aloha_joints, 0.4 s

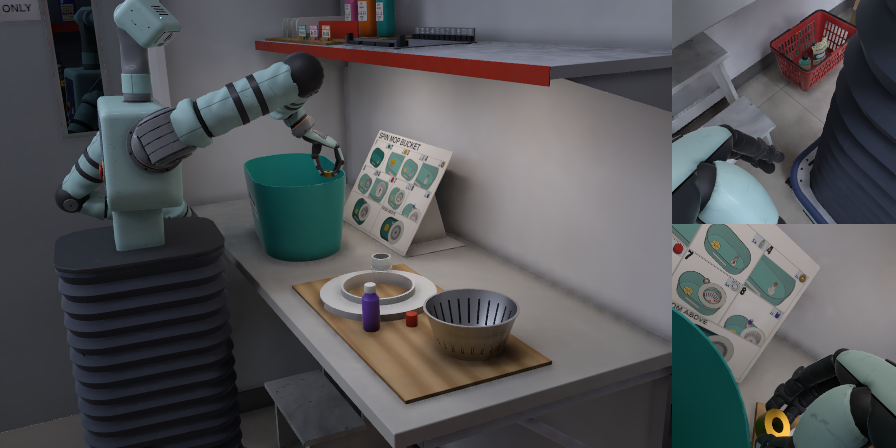R joints 111 37 -94 109 107 -105 154, 452 -30 1099, 0 -1 -100, 91 -40 0, 16, tips 13 26 104, 20 55 105, 5 55 105. L joints -42 23 -2 125 71 -88 24, 88 243 770, -54 -35 -77, -84 22 49, 81, tips 13 10 103, 18 -89 104, 3 -90 105. Torso joints 319. Base. Camera -94 -1700 1501, 30 91 -29, 94 -33 -5
[-0.729, 0.405, -0.030, 2.182, 1.248, -1.540, 0.414, 1.00, 0.013, 0.010, 0.103, 0.018, -0.089, 0.104, 0.003, -0.090, 0.105, 1.939, 0.642, -1.636, 1.907, 1.862, -1.840, 2.683, 0.20, 0.013, 0.026, 0.104, 0.020, 0.055, 0.105, 0.005, 0.055, 0.105, 0.319, 0.000, 0.000, 0.000]

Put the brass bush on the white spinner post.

[-0.729, 0.405, -0.029, 2.182, 1.249, -1.539, 0.413, 1.00, 0.013, 0.010, 0.103, 0.018, -0.089, 0.104, 0.003, -0.090, 0.105, 2.015, 0.372, -1.626, 1.745, 1.944, -1.839, 2.746, 0.02, 0.015, 0.036, 0.101, 0.019, 0.049, 0.103, 0.006, 0.049, 0.103, 0.319, 0.000, 0.000, 0.000]
